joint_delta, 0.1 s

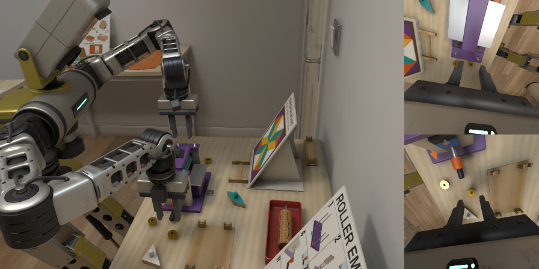R joints 97 61 -100 122 91 -85 -22, 369 -234 877, 0 0 -100, 99 -14 0, 36. L joints 113 22 -102 105 110 -82 -19, 383 39 956, 1 -1 -100, -99 14 -1, 36. Torso joints 336. Base. Camera 534 -863 1456, -9 87 -49, 100 5 -8

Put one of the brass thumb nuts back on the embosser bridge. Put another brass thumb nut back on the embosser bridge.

L476577475556457514480500
